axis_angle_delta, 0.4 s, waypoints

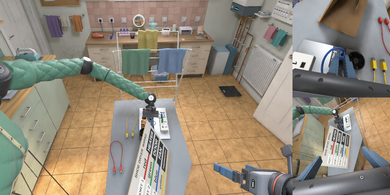R 890 -224 1358, -18 75 -64, 95 -4 -31, 110. L 771 351 912, -12 -69 -72, -99 17 1, 13. Base. Camera 582 -429 1837, 15 76 -63, 98 -19 1

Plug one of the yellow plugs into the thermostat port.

right position: -0.1 0.0 0.1; rotation: -0.05 -0.99 -0.12 0.1
left position: 0.2 0.7 0.8; rotation: 0.71 -0.58 0.39 0.6; gripper: 2.6
base: 0.0 0.0 0.0
